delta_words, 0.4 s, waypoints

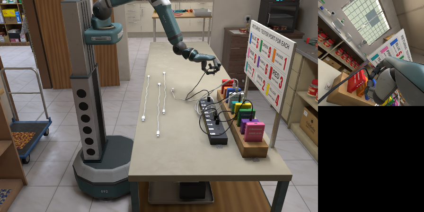R 292 487 1330, 42 85 -32, 80 -52 -30, 0, tips 17 35 106, 19 55 108, 7 45 63. Base. Camera 639, -1 45 89, 100 1 0

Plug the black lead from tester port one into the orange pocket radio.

R right 16 up 33 near 11 tipaway 23 cw 12 tipright 11 open 1t500505498i501495497m500500500 B500500500
